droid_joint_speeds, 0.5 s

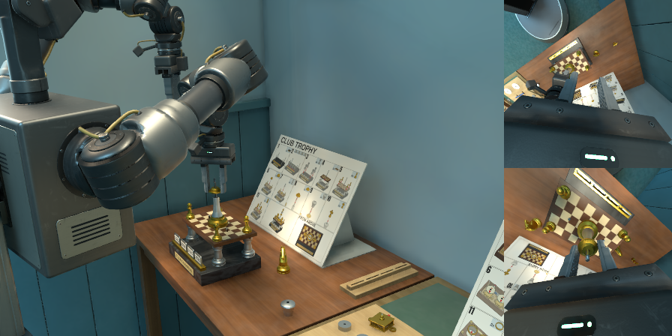R joints 109 -10 -110 78 -71 23 148, 515 51 212, 0 0 -100, -52 86 0, 34. L joints 144 18 -126 94 -73 49 100, 510 200 441, 0 0 -100, 84 54 0, 37. Torso joints 732. Base. Camera -320 -974 674, 66 69 -30, 71 -70 -4

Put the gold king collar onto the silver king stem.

[-0.04, 0.00, -0.01, -0.01, 0.01, -0.03, 0.00, 1.00, 0.00, 0.00, 0.00, 0.00, 0.00, 0.00, 0.00, 0.66, 0.000, 0.000, 0.000, 0.000]
